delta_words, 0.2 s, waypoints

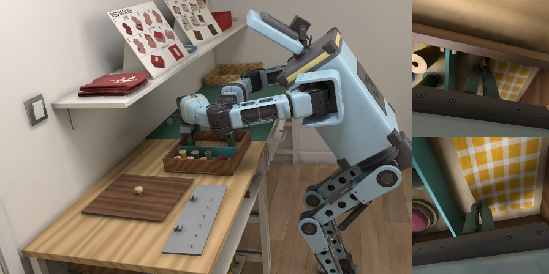R 32 720 1637, 0 100 -1, 31 1 95, 7. L -140 720 1693, 0 100 1, 32 -1 95, 10. Base. Camera 749, -4 37 93, 99 11 0

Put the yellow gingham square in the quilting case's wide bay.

R left 1 up 1 near 6 tipaway 0 open 11 L left 2 up 1 near 6 open 8 B500500500
